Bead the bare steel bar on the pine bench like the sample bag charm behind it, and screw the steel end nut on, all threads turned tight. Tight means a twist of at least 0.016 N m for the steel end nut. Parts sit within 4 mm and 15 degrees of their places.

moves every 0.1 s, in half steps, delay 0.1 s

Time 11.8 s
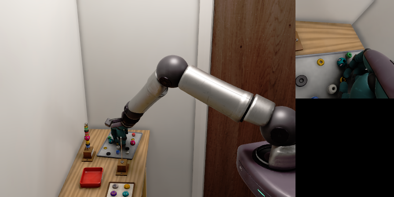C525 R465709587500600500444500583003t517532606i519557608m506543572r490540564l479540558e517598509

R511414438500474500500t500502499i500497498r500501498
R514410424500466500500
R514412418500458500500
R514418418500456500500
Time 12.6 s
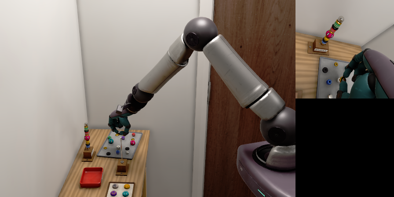C525 R468684566500600501419499558002t518533607i518557609m506543569r490541561l479540556e538569511

R515430404497460499500e564444476
R516436406498466501500e557450470
R514454420500478500500e541462467
R512470440500488500500e525474471
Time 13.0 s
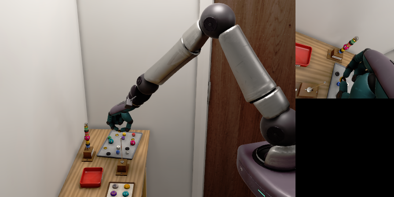C525 R470673551500600500407500538002t518533607i518557609m506543569r490541561l479540556e549560508

R507486463e512486481
R504492481e505494490
Re500498496
hold
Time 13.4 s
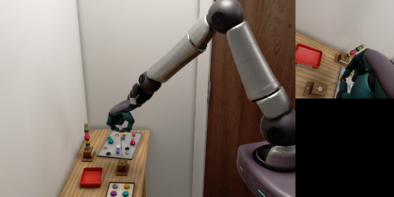C525 R471670544500600500406500533002t518533607i518557609m506543569r490541561l479540556e552557504

hold
R503508501
R503518503
R503524503
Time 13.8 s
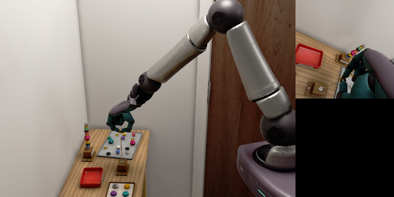C525 R471670543500600500406500533002t518533607i518557609m506543569r490541561l479540556e552557504

R503524501
R503520501
R502518499498500501500
R502522499
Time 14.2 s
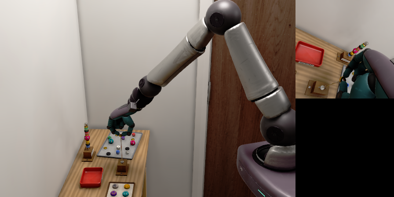C525 R471674544500600500406500533002t518533607i518557609m506543569r490541561l479540556e551558507

R503528501494500502500
R504538500489500504500
R505546502483500506500
R505552502478500509500
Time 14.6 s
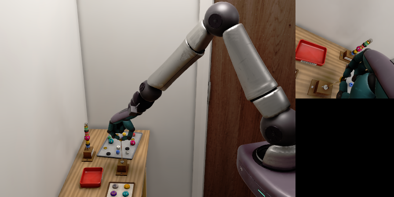C525 R471679544499600496406500533002t518533607i518557609m506543569r490541561l479540556e551561513

R503554501474500510500
R503558501474500510500
R501562502476500511500
R503566501482500509500
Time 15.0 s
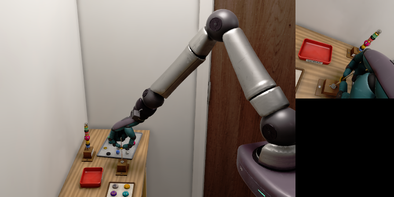C525 R471688543495598483406501533002t518533607i518557609m506543569r490541561l479540556e555569529

R502568499
R502558499
R501546497
hold
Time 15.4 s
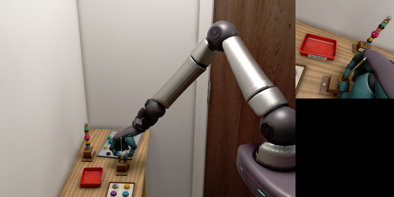C525 R471699544492597477406500533002t518533607i518557609m506543569r490541561l479540556e559581542

hold
R502502499
hold
hold
hold
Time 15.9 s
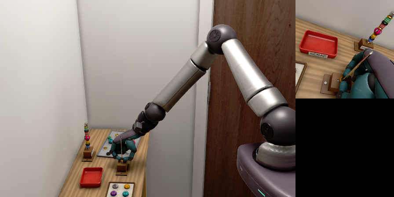C525 R471701544492597477406500533002t518533607i518557609m506543569r490541561l479540556e559585545

Ri500498499
Rt500501500i500499500
Rt500497501i500502500
Rt500495501i500505500
Rt500493500i499509499m500500501r500500501l500500501
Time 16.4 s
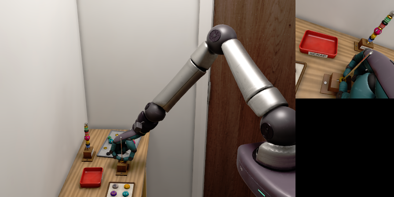C525 R471701544492597477406500533004t518532607i518558609m506543569r490541561l479540556e559585545

Rt500497499i499507499m500500502r500500502l500500502
Rm500500504l500499502
Rt500501499i500501500m500500504r500500502l500500502
R504498505502502499500r500500502l500500502
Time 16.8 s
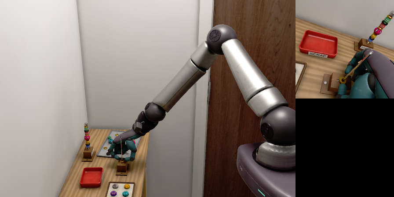C525 R471701544492597477406500533012t518528607i517566608m506543571r490541563l478539557e559585545

R507496519m500500502r500500502
R506494534503510497500i500499500r500500502
R504494545507520495500
R498492552510532492500
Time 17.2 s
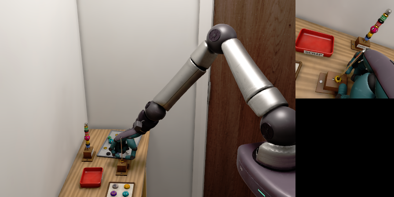C525 R472701547492597478407500536011t518528606i518566608m506543574r490541566l478539559e559584544

R493492550512540491500
R489492549514544491500
R485494546515544488500
R485496544515544488500
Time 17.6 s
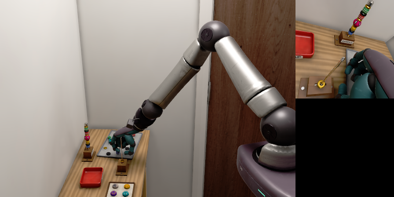C525 R470701556493599485416502555011t518528606i518565608m506543574r490541566l478539559e551579536

R484496542515542490500
R484498542515542490500
R483502545514540491500
R479502546514536492500
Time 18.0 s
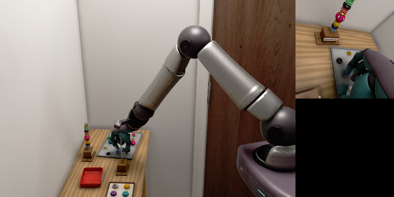C525 R468702563497600493432503573011t518528606i518565608m506543574r490541566l478539559e533578516

R480500542513528495500
R484504536509518496500
R491504523506510498500
hold
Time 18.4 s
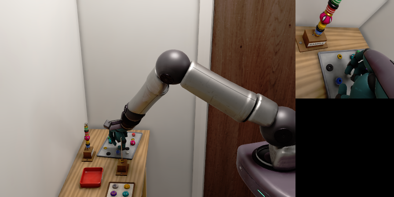C525 R465702570500600499443501582011t518528606i518565608m506543574r490541566l478539559e516589494

R501500504
hold
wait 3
R504500500
hold
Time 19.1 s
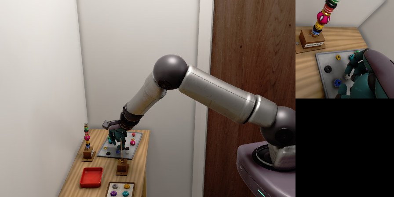C525 R465703571500600500444500583011t518528606i518565608m506543574r490541566l478539559e514592491

hold
hold
R502508499
R502520499
R502530499
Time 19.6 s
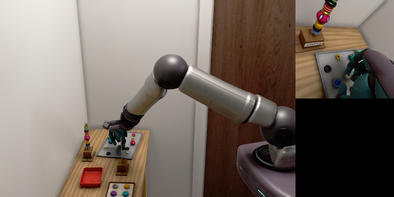C525 R465703571500600500444500583011t518528606i518565608m506543574r490541566l478539559e514592492

R499536498
R499532498
R502526499
R502514499
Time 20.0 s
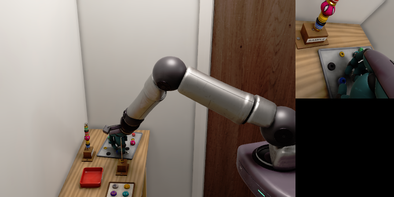C525 R465709571500600500444500583011t518528606i518565608m506543574r490541566l478539559e513595495

hold
hold
hold
Rt500505500i501495500
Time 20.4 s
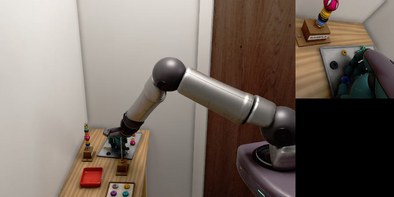C525 R465711571500600500444500583011t518528606i518565608m506543574r490541566l478539559e513596496

hold
Ri500495500
Ri500495500
Rt499502500i500495500
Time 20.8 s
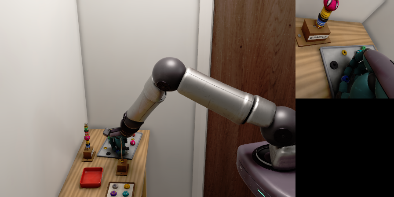C525 R465711571500600500444500583004t518532606i518561608m506543574r490541566l478539559e513596496

Rt500499500i501498499
R502496499t500500499m500500498r500500497l501500498
R503484497t501503498i501497498m500500497e499494485
R503464492500498500500i500497499m500500497r500500497l501500497e505480479
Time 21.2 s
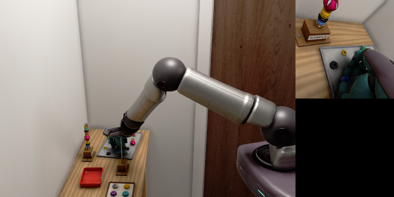C525 R465710571500600500444500583004t518532606i519559608m506543573r490541565l479539558e513596496

R507436478500488500500t500503499m500500497r500500497e527442492
R509414467500476500500t500502500l500501498e553408510
R513404456500464500500m500501498r500501498e577388533
R514406452500456500500e589390543
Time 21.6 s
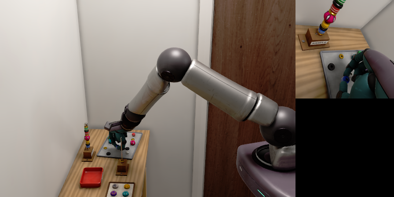C525 R465701568500600500438500579003t518533606i518559608m506543570r490540561l479540555e517588495

R513410450500452500500e594402544
R512414448500450500500e591414536
R513416444500450500500e586426523
R516416440498452501500e580434508
